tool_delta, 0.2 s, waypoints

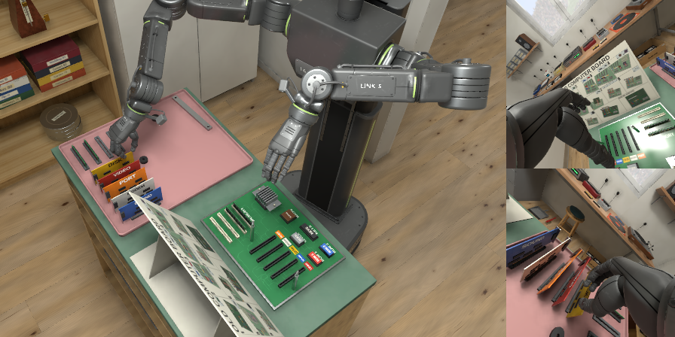R -308 1096 934, 1 100 2, -79 2 -61, 18, tips 13 24 104, 20 55 105, 6 55 105, -8 34 55, -18 32 50. L 98 871 725, 0 100 0, 61 0 80, 81, tips 13 10 103, 18 -89 104, 3 -90 105, -11 -90 102, -24 -88 86. Base. Camera 1202, 3 78 63, 100 -4 0

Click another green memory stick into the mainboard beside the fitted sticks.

R423533495498500500499t500500500i500500500m500500500r500500500l500500500 L500500500
